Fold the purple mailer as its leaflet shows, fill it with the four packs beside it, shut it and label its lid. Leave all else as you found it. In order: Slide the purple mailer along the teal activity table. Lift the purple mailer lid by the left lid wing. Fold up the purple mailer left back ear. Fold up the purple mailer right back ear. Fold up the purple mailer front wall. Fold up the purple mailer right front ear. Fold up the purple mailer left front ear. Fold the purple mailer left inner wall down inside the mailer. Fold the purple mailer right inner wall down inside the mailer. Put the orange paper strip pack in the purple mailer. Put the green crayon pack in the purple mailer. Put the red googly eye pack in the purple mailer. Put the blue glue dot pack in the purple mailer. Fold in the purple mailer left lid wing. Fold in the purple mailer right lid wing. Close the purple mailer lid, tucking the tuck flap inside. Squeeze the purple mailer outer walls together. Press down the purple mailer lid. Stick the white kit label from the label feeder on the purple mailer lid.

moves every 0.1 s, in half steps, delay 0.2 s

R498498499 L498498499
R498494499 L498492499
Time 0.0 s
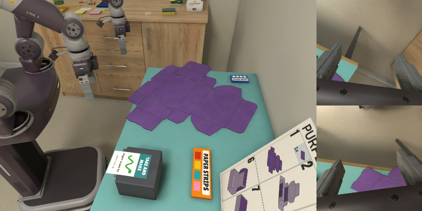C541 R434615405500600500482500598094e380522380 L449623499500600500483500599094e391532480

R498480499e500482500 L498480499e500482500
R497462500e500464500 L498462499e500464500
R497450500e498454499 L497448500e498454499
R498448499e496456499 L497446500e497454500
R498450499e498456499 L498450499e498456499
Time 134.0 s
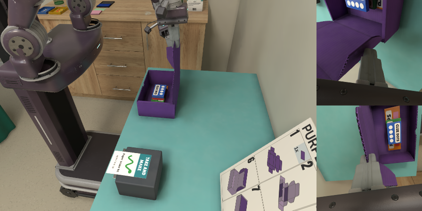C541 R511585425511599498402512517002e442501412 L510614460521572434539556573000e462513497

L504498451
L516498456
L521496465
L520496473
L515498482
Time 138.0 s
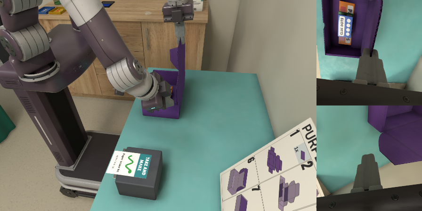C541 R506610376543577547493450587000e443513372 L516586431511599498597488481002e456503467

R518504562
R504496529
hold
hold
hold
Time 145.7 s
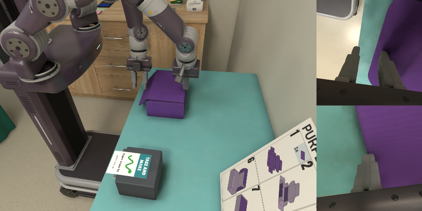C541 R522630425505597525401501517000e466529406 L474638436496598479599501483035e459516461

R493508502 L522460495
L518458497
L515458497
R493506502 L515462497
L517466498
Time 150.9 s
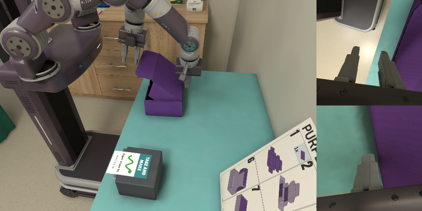C541 R524633431503597526401500513000e468533410 L467607437477597502596523487036e446497466

hold
hold
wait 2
L504500498
L511502496
L514504496
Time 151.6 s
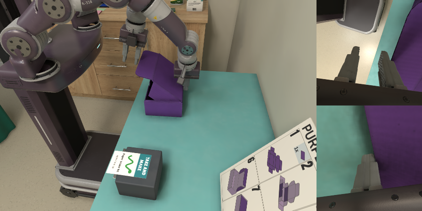C541 R522636431503597526401500513000e468534410 L467606437476597503596524488036e447498465

L513506497
L508512499
L506520499
L503528500500500497500
L503534500499500494500
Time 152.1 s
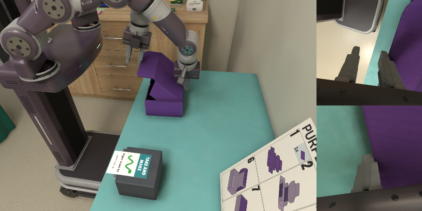C541 R523636431504597526401500513000e468534410 L470609436475597503596525488035e449500464

L503540500499500492500
L506544499499500489500
L508546499497500485500
L513548500497500482500
L520546498498500477500
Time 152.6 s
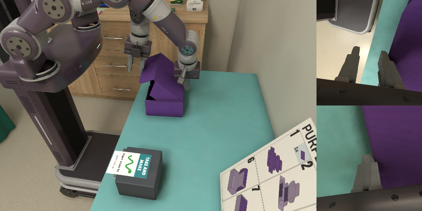C541 R523636431504597526401500513000e468534410 L471619436481598502597519488035e452504460

L521538497498500477500
L513522497497500485500
hold
hold
hold
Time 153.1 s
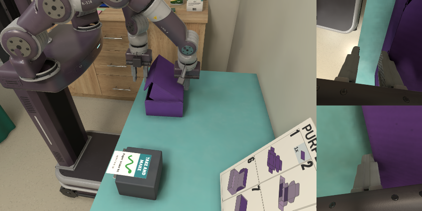C541 R523636431504597526401500513000e468534410 L475628436496600500599504487035e454508456

L515506497496500492500
L531514494492500485500
L535514493487500484500
L531512494489500485500
L519514495487500487500
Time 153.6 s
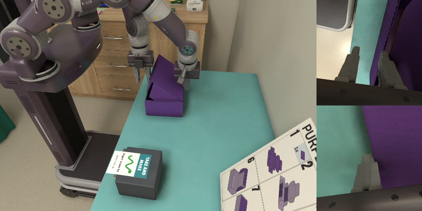C541 R523636431504597526401500513000e468534410 L479630435503600496599497487035e455509456

L508518494486502488500
L504522498488502490500
L502522501489502491500
L497522503488502493500
L496518502490502494500
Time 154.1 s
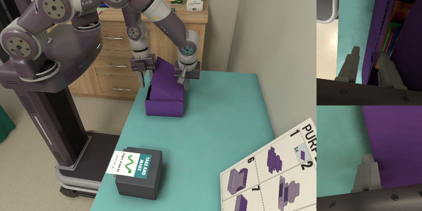C541 R523636431504597526401500513000e468534410 L483635433513598486598485487035e457513457

hold
hold
hold
R501474496 L493498499
R502448491 L489498501
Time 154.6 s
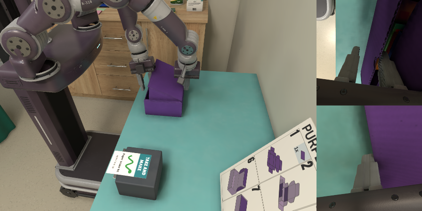C541 R523635431504597526401500514000e468534410 L483638434517597481597480487035e451519463

R484440492
R460452495
R446472496 L498498499
R439490498
R445506501501500508500
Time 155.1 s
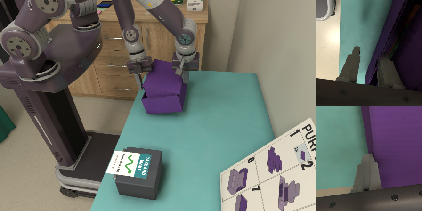C541 R521625429507597525401503514000e464526409 L481638434518596481597479486032e448519464

R453516503501500511500
R459518505
R459516505 L519496495
R459512505501496514500 L515484497
L513472500
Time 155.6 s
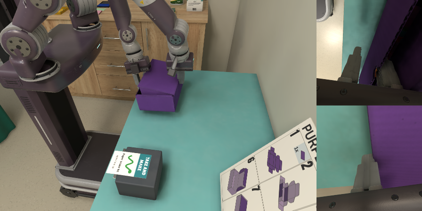C541 R518625429510596525402506517000e461522409 L479638435521596480596476486030e446520465

R462506505 L510464503
R466506506 L506464505
R471506504e501504498 L492464501498500522500e526462501
R477504502e497512497 L476466498497504529500
R486506501e500510497 L461468509497502531500
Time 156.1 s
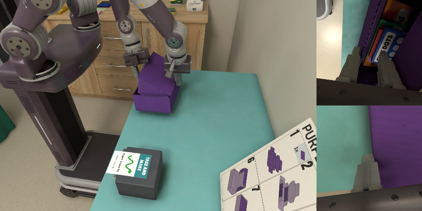C541 R514628429507597524402503517000e461523409 L479629436521596480596476486034e445512467

R493510499 L454474524501500530500
R496510502 L468482520502500520500
R496510502
R496512502
R497514500
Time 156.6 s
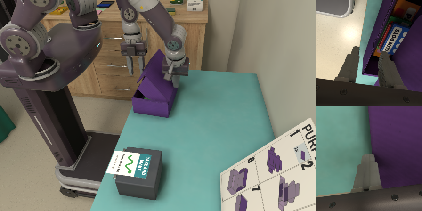C541 R512630429504597525401500516000e461525409 L472622438502598479599495484036e446504469

hold
hold
hold
hold
R499510502
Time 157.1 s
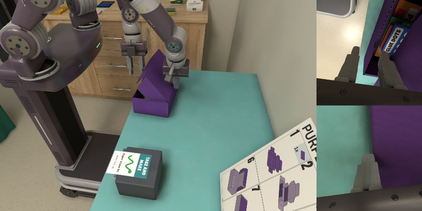C541 R513631429504597526401500516000e462526409 L472622438501598479599496484036e446504469

R502514501 L500498500
R506516502500510500500 L507502498498510499500
R513514503500518500500 L518506494498518496500
R520508501 L528512492498510493500
R524502499500500500500 L533518489496500492500
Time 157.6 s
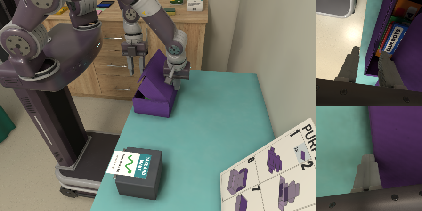C541 R514634429505597526402500520000e463528409 L473623438500598478598495480036e447504469

R527500499500494500500 L534522487493494489500
R527498499498492499500 L532526487492494488500
R521498500498494499500 L527528489490494487500
R517498501501496498500 L520528491492496485500
R508498499 L511530496495498488500
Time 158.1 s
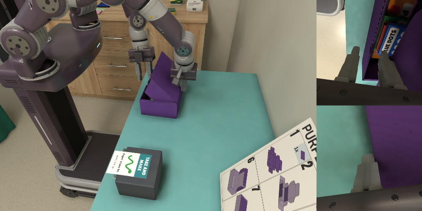C541 R521635429505597525402500519000e466532409 L481629435508596474597486480036e450511469

L503532500496498489500
L500530500498500490500
L498526499
L498516499500500497500
hold
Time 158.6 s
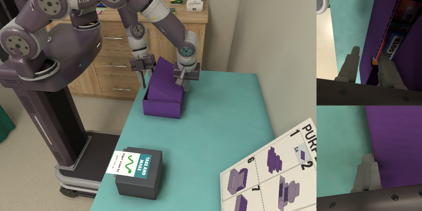C541 R523635429505596526402500518000e467534409 L484637434518594470596476483036e445522471

hold
hold
R498460490504500501500 L496498502
R492426478508502499500 L493498502
R472414468513502497500
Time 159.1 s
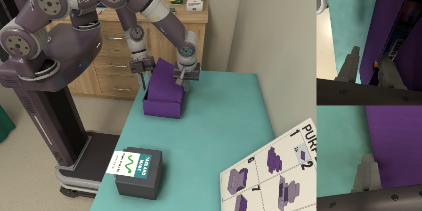C541 R523635429505596526402500518000e467534409 L484638434520593470595475483036e444524472

R441424464513500500500 L498500499
R417436465515500504500
R401442472515498507500
R502512510497498503500 L494504508501500508503
L451566558512498536500
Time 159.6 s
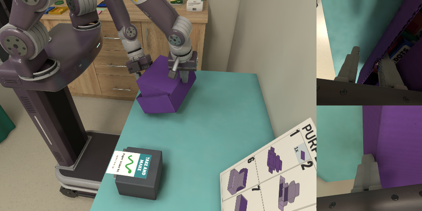C541 R519615418517593533404508525000e458519401 L484635431532589467590460481036e436526475

R501530527498488514500
L456554544
hold
hold
hold
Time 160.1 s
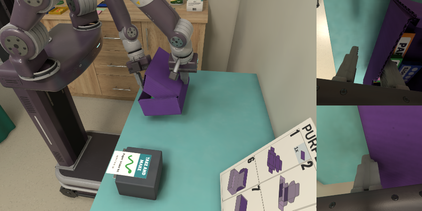C541 R521620420513594531403506523000e459521402 L484637433528591468592465482040e436527476

hold
hold
hold
hold
R500494500
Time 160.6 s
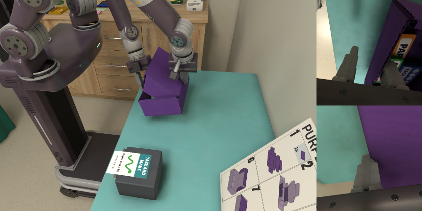C541 R520619420512594532403506522000e460521402 L483637434526591469593467482040e438526475

R500496500 L498496499
R500502500 L498500499500500503500
R500506500 L498502499
R500508500 L498502499500500503500
R500506500 L498502499500500503500
R498506499 L498502499502500504500
R497508500 L498504499502500504500
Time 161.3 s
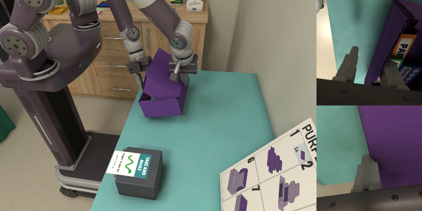C541 R520621420513594532403506522000e460522402 L483638434525592469593469482039e439526474

R497510500 L498504499501500506500
R497510500 L497504500
R497510500 L497504500500500503500
R497508500 L497504500502500504500
R497508500 L497506500501500506500
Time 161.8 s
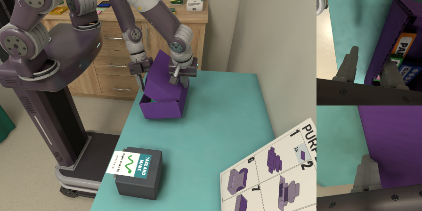C541 R520624420513594532403506523000e461523402 L483640433521593470594473481039e442526472

R497508500 L499506502
R497508500 L499504502500500503500
R496506502 L496502502502500504500
L497502500
hold
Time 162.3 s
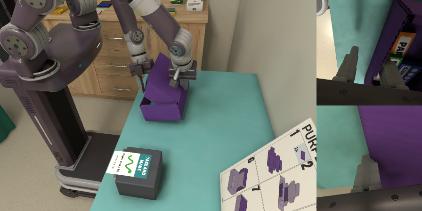C541 R520627420513594532403506523000e462525402 L483641433518594471595476481039e445526471

hold
hold
hold
hold
hold
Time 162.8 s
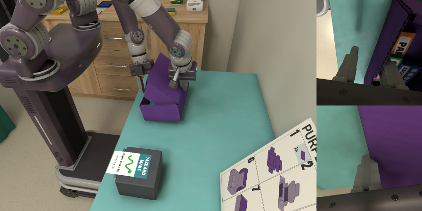C541 R520628420513594532403506523000e462525402 L483642433517594471596477481039e446526470

R498500499
R498504499 L499496502500500503500
R497508500
R500508500 L497494500500500503500
R497508500 L497494500499500504500
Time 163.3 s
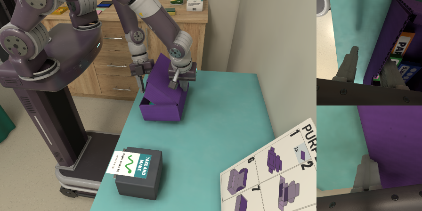C541 R520628420513594532403506523000e462526402 L483641434516595472596478481039e446526470

R497508500 L497494500501500506500
R497510500 L499494502
R498510499 L500494500502502504500
R497510500 L497494500502502504500
R497510500 L497494500502500504500
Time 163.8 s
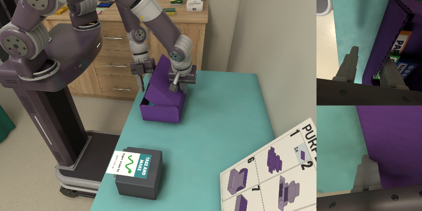C541 R520631420513594532403505523000e463528402 L483640434513595472596481481039e448524469

R497512500 L497494500502500504500
R497512500 L499494502499500504500
R497508500 L499496502500500503500
R499504502
hold
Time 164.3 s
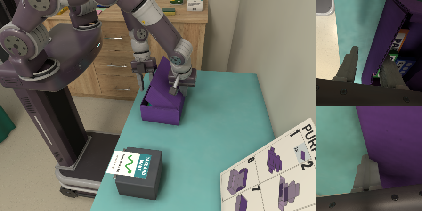C541 R520634420512594532403505523000e464530401 L482639434510596472597485481039e451522467

hold
hold
R503502500
R506502499
R510500498
R513500497
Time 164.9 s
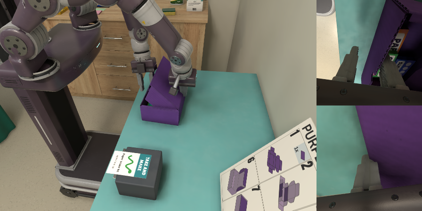C541 R520634420512594532403504523000e465530401 L482639434510596473597485481039e451522467

R513500497
R513500497
R513500497
R514500496 L496500502500500503500
R515498497
